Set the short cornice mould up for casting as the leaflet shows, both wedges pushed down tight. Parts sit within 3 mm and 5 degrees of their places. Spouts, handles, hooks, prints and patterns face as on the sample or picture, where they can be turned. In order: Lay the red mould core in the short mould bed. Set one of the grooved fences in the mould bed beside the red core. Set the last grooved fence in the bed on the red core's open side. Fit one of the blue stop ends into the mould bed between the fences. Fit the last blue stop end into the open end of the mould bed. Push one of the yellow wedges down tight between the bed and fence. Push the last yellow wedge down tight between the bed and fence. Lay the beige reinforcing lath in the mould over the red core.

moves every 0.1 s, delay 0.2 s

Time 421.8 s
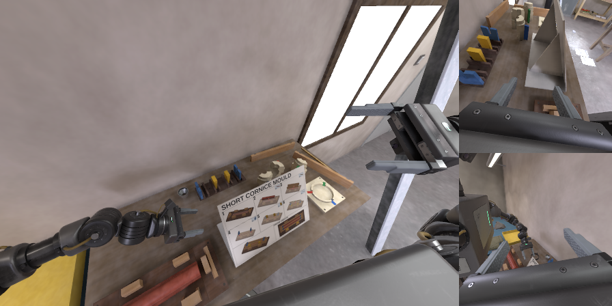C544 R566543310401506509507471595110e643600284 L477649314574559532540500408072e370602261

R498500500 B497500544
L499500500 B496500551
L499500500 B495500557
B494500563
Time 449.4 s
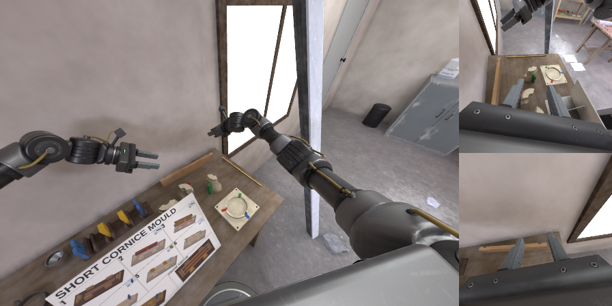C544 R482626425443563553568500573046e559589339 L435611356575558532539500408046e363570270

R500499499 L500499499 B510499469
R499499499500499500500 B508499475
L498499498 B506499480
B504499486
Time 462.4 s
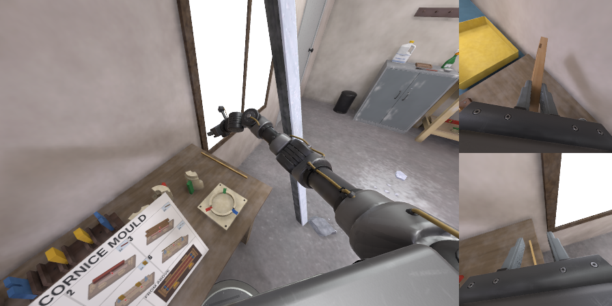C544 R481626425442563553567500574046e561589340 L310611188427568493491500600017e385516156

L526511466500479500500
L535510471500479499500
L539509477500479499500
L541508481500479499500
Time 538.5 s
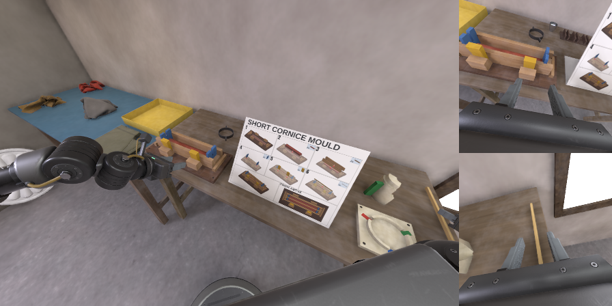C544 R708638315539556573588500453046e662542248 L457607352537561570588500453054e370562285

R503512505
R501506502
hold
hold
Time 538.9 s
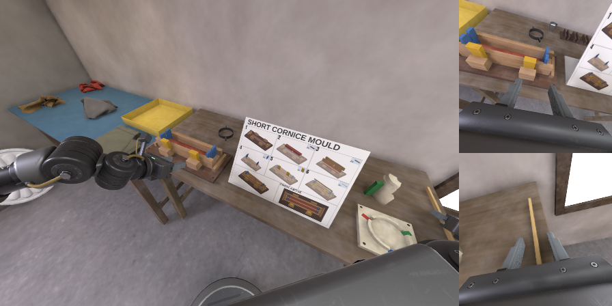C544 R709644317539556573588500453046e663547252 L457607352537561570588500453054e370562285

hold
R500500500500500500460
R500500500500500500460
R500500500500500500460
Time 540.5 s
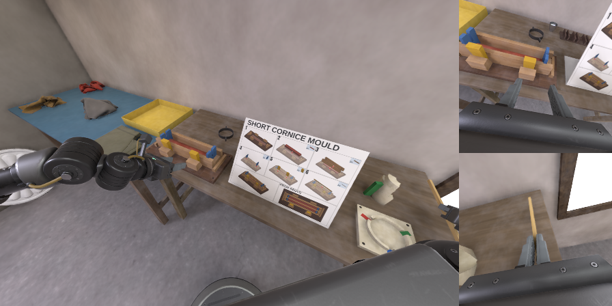C544 R705632325539556573588500453006e662539246 L457607352537561570588500453054e370563285

R470462540
R469462539
R466464539e498493502
R465464538
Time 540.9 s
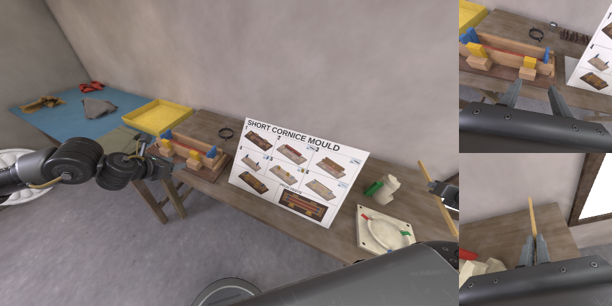C544 R692616342538556573588500453006e660531246 L457607352537561570588500453054e370563285

R463465537
R462465536
R460467534500499500500
R458467534501498500500
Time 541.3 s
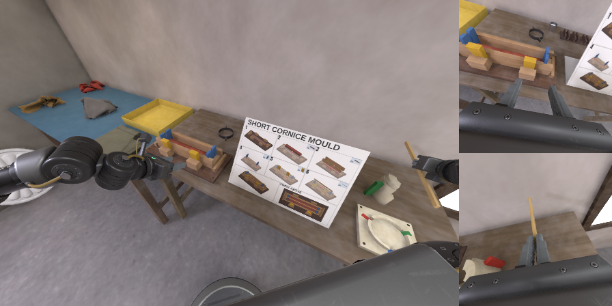C544 R680603354538556573588500453006e660530249 L457607352537561570588500453054e370562285

R457468533501496499500
R455469532500494500500
R455470530500493500500
R453470530500491500500
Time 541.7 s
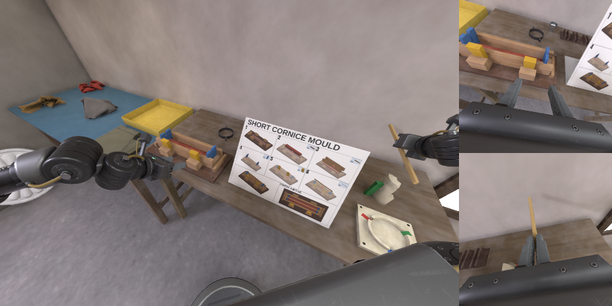C544 R663591367535556575591500458006e661532258 L457607352537561570588500453054e370562285

R451471530500490500500
R451472528500489500500
R449472527500488500500
R448473526500488500500
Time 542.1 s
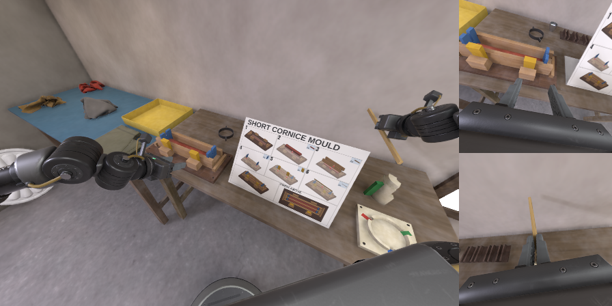C544 R644580379525556579595501470006e660542272 L457607352537561570588500453054e370562285

R446475525500488500500e480538561 Le500500500
R447477524500488500500e477518555
R446476522500488499500e478496545 L499500500e500499500
R446477519500489499500e480485537 Le500498500
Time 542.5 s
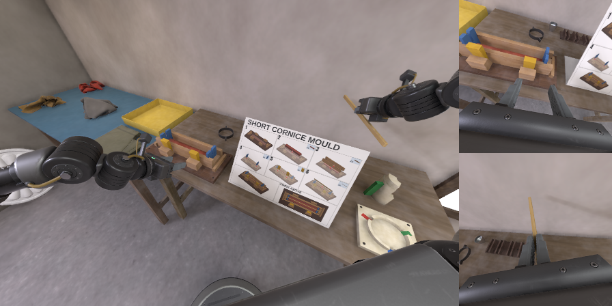C544 R623570389511556582599501486006e654555293 L457607352537561570588500453054e370562285

R446478518501489500500e480480533
R444479518501488500500e478479532
R441482518500488500500e478476528
R440483517500488500500e477473526
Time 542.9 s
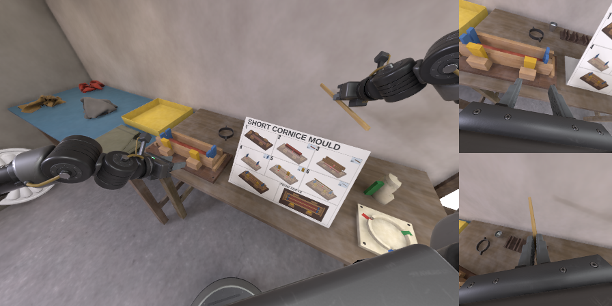C544 R602562396499556583600500502006e645549307 L457607352537561570588500453054e370562285

R439483515500488501500e476473524
R438484514500487501500e475472522
R439487512500488500500e474475521
R439489512500488500500e471481523
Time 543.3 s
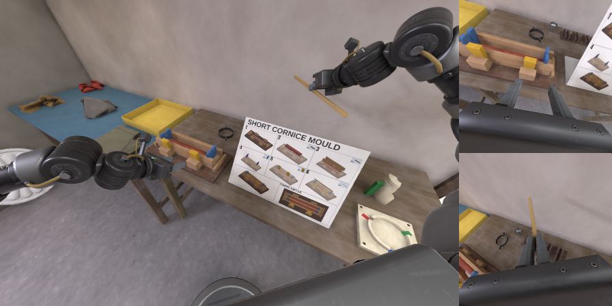C544 R578555403485556581598500518006e636538317 L457607352537561570588500453054e370562285

R437491511500487500500e467486525
R436493510501487500500
R436495508501488500500
R436497507500488501500
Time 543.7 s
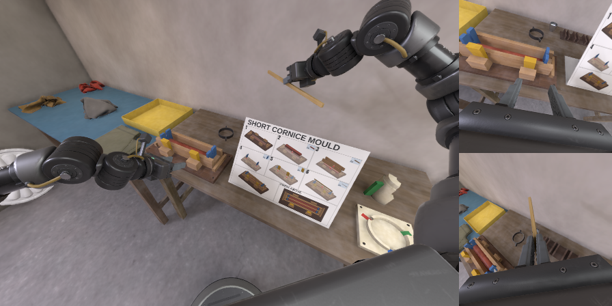C544 R554551407472556578594500534006e624532326 L457607352537561570588500453054e370562285

R436499506500488501500
R436502505500488500500
R436505504500488500500
R437507503500488500500
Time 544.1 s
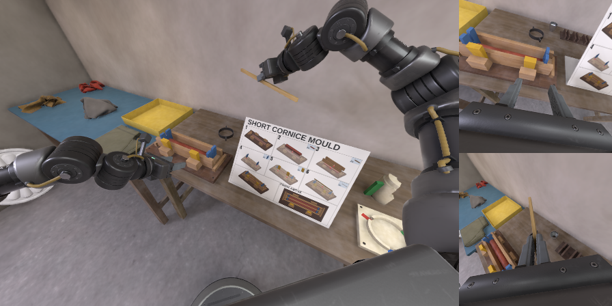C544 R528551410459556572587500549006e609531335 L457607352537561570588500453054e370562285

R437511501501488500500
R437515500501487500500
R439518500500487501500
R441521499500488501500
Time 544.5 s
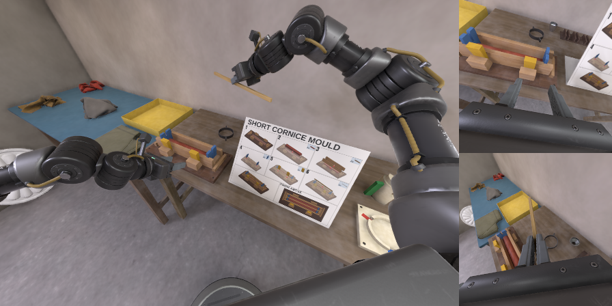C544 R504555411448556565578500563006e593533342 L457607352537561570588500453054e370562285

R442525498500488500500
R444529497500488500500
R447532496500488500500
R449536495500488500500
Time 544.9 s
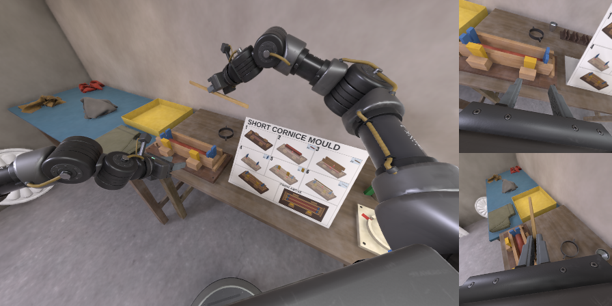C544 R478566410437556554565500576006e578539346 L457607352537561570588500453054e370562285

R453540495500489500500
R456544495500490501500
R460547495501492501500
R464550496501493501500
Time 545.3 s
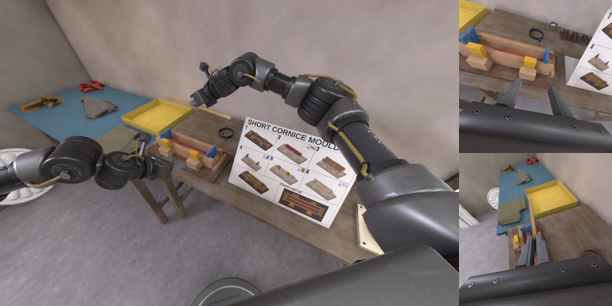C544 R461580408431556545554500584006e564548347 L457607352537561570588500453054e370562285

R470553496500495500500
R474555497500497500500
R481550497
R488544498
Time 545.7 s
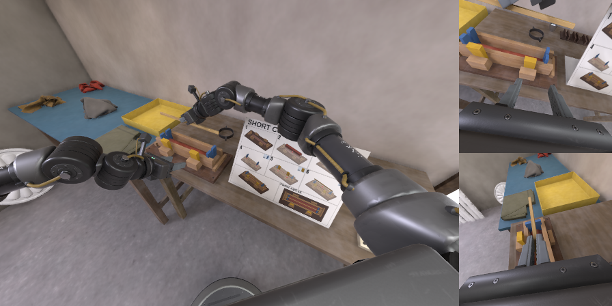C544 R447603407427556539548500588006e552559346 L457607352537561570588500453054e370562285

R495531499500500500500
R499520500
R500509500
R500505499
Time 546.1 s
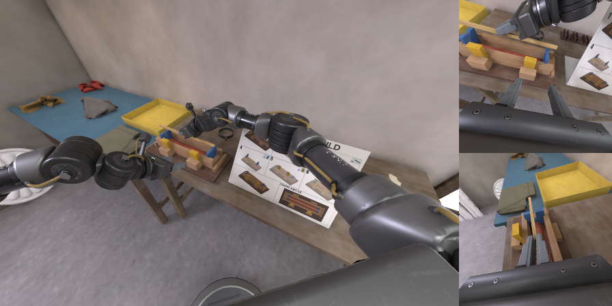C544 R445614406427556539547500588006e548567344 L457607352537561570588500453054e370562285

hold
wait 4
R501500501
hold
R501500501
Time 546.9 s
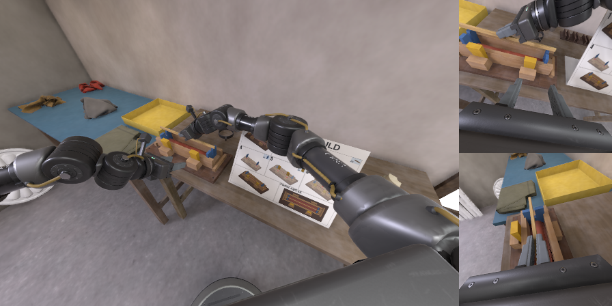C544 R445615406427556539547500588006e548568344 L457607352537561570588500453054e370562285

hold
hold
R500503500
R500506499499500501500
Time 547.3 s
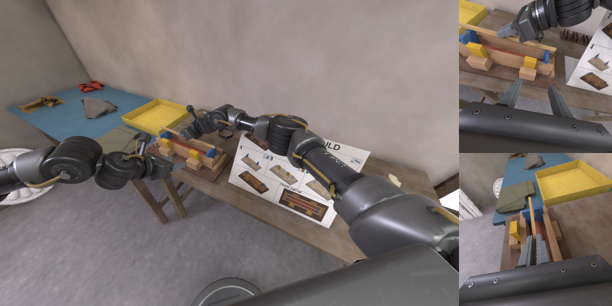C544 R446615407427556539548500588006e548568344 L457607352537561570588500453054e370562285

R500510499
R501512500499500501500
R500514500
R500515500
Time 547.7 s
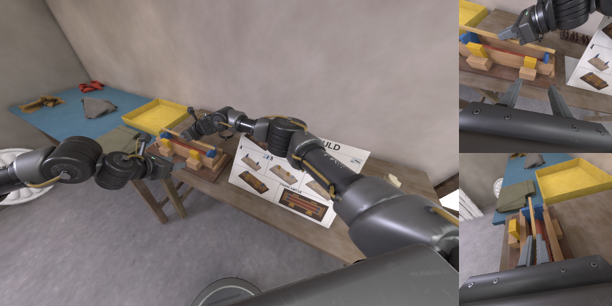C544 R446618406426556539547502588006e547570343 L457607352537561570588500453054e370562285

R500514500
R501514500
R501513499
R500511499
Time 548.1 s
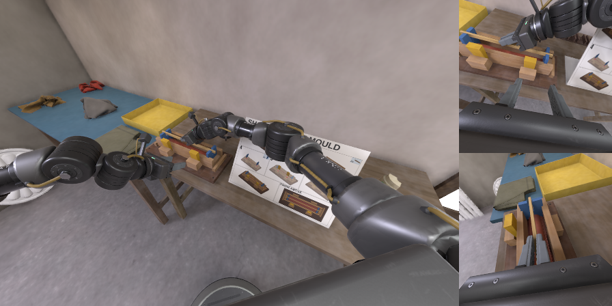C544 R446624407426555539547502588006e546574342 L457607352537561570588500453054e370562285

R500508500
R500506500
hold
hold
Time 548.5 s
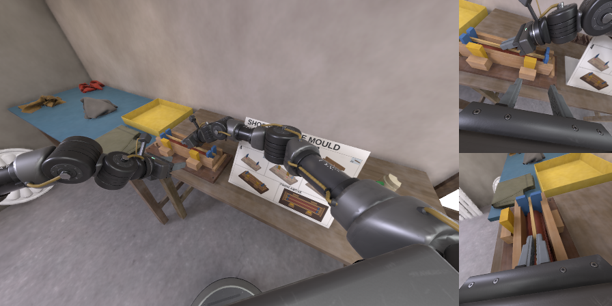C544 R446628406427556538547502588006e545576342 L457607352537561570588500453054e370562285

hold
hold
hold
R500501500500500500520
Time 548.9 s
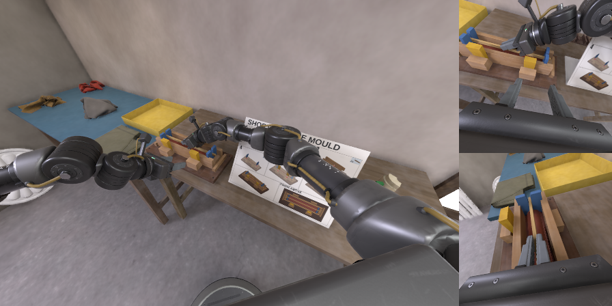C544 R446628406426556539547502588006e545576342 L457607352537561570588500453054e370562285

hold
hold
hold
R500499500
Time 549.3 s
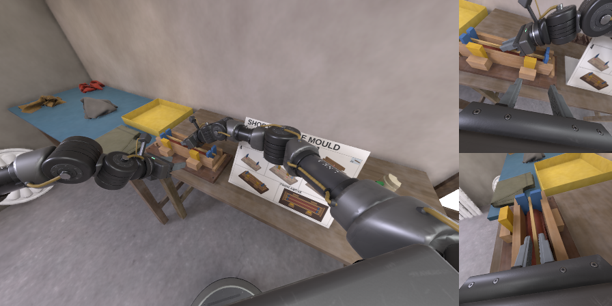C544 R446628406427556538547502588026e545576341 L457607352537561570588500453054e370562285

R500496500
R500491500
R500482500
R500473500
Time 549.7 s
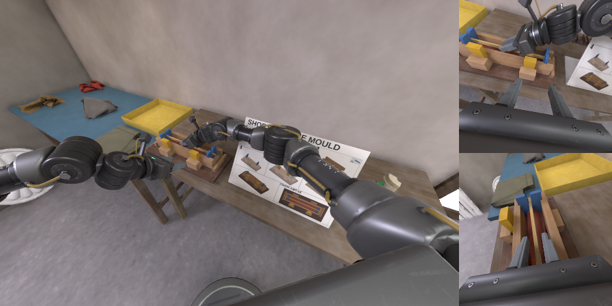C544 R446626406426556539548502588026e545575342 L457607352537561570588500453054e370562285

R499461498500499499500
R497452495
R493447492500498498500
R490447488499497497500
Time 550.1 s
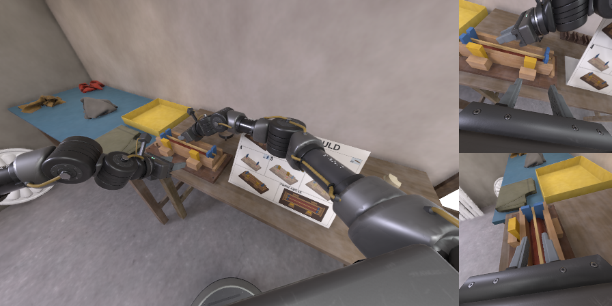C544 R445611405427556538547501588026e548567344 L457607352537561570588500453054e370562285

R490451488499497497500
R492460490500498497500
R495472493500499498500
R496482496
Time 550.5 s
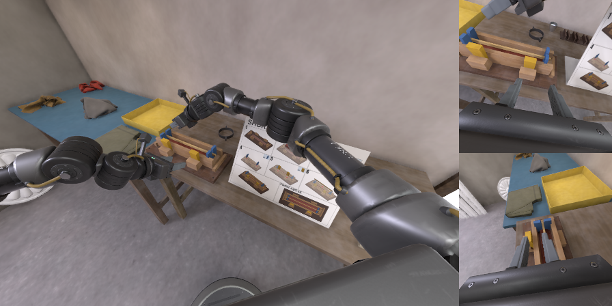C544 R442595402428559536544500590026e546554345 L457607352537561570588500453054e370562285

R498490498
hold
hold
hold
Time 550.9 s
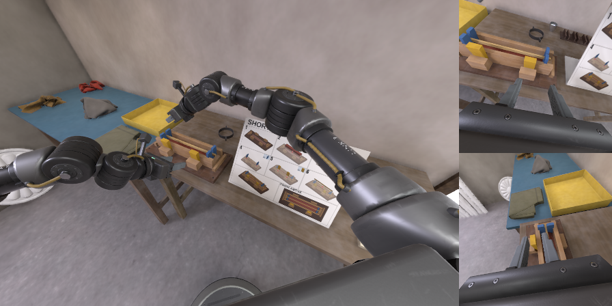C544 R441590400428560535544500590026e544550344 L457607352537561570588500453054e370562285

hold
hold
hold
hold
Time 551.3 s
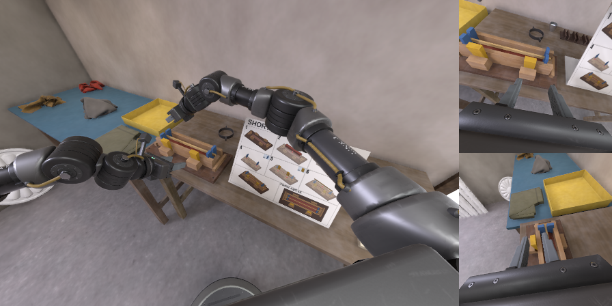C544 R441590401428560535544500590026e544550344 L457607352537561570588500453054e370562285

hold
hold
hold
hold
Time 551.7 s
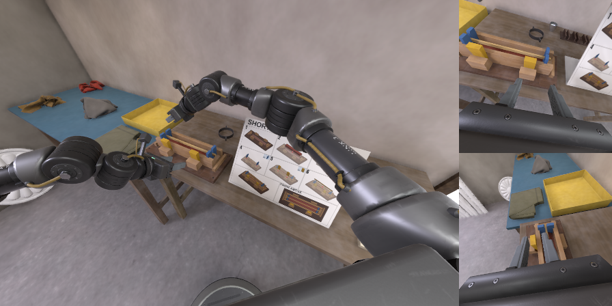C544 R441590401428560535544500590026e544550344 L457607352537561570588500453054e370562285

done
